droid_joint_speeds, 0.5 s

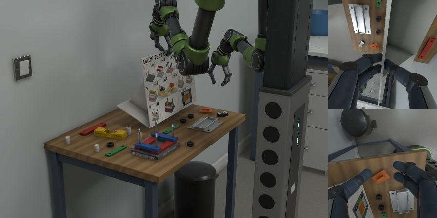R joints 43 -18 118 26 -69 138, 347 -406 137, 0 1 -100, -100 6 0, 38, tips 0 -28 145, 12 27 146, -12 27 146. L joints -38 20 107 -7 -94 -138, 476 -131 324, -17 -29 -94, 99 -3 -17, 0, tips 0 8 145, 12 -6 146, -12 -5 146. Torso joints 816. Base. Camera -677 1771 848, 49 -80 -34, -85 -52 0

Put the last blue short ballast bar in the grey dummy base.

[0.00, 0.00, 0.00, 0.00, 0.00, 0.00, 0.70, 0.000, 0.000, 0.000, 0.000, 0.000, 0.000, 0.000, 0.000, 0.000, 0.01, -0.05, -0.08, 0.01, 0.12, 0.01, 1.00, 0.000, 0.000, 0.000, 0.000, 0.000, 0.000, 0.000, 0.000, 0.000, 0.000, 0.000, 0.000, 0.000]
